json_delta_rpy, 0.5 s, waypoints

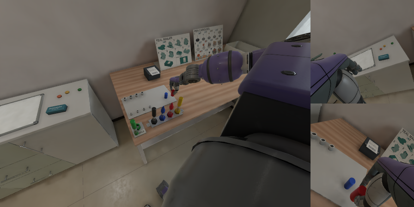R 375 -493 105, 1 -1 -100, 94 -35 1, 9, tips 15 30 124, 15 63 125, 7 43 67, -10 41 59. L 447 264 445, 0 0 -100, -100 0 0, 96, tips 15 12 123, 21 -106 124, 4 -106 125, -13 -107 122. Base. Head -45 50. Camera 103 -55 578, 45 -45 -77, -71 -71 0

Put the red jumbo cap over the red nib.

{"right": {"position": {"x": -51.4, "y": 72.3, "z": 65.4}, "rotation": {"roll": 0.0, "pitch": -0.6, "yaw": 6.1}, "grip": 0.00, "thumb": {"thumb_x": 0.7, "thumb_y": 11.7, "thumb_z": -3.5}, "index": {"index_x": 1.7, "index_y": -11.6, "index_z": -3.8}, "middle": {"middle_x": 0.0, "middle_y": 0.1, "middle_z": -4.2}, "ring": {"ring_x": 0.0, "ring_y": 1.6, "ring_z": -2.9}}, "left": {"position": {"x": 0.0, "y": 0.1, "z": -0.1}}}
